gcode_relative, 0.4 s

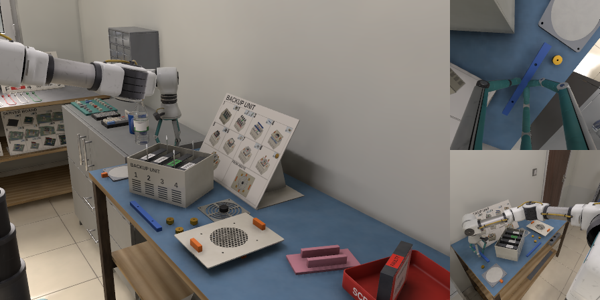R 649 76 861, 0 0 -100, -1 100 0, 12, tips 0 -16 199, 7 8 197, -7 8 197. Base. Camera -37 -1368 1463, 51 79 -35, 84 -54 1

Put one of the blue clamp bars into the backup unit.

G91 G1 X-2.7 Y-8.3 Z43.0 A-0.1 B0.2 C-2.5 S0.0
